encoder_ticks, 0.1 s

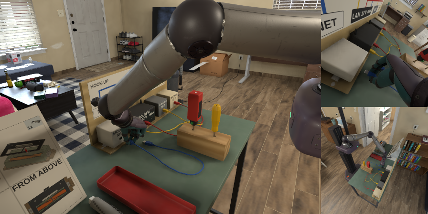R joints -41 84 -39 62 4 50 122, 643 95 804, 16 0 -99, 0 -100 0, 9, tips 15 33 124, 23 57 125, 6 57 125, -10 44 56, -22 41 51. Torso joints 777. Base. Camera 160 583 1261, 52 -74 -43, -82 -57 -2
1581,3004,1606,2750,2090,2622,3432,9,15,33,124,23,57,125,6,57,125,-10,44,56,-22,41,51,777,0,0,2048

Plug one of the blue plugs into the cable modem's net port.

1589,3010,1606,2729,2090,2631,3431,0,16,45,121,22,51,123,6,51,122,-10,43,56,-21,41,51,777,0,0,2048
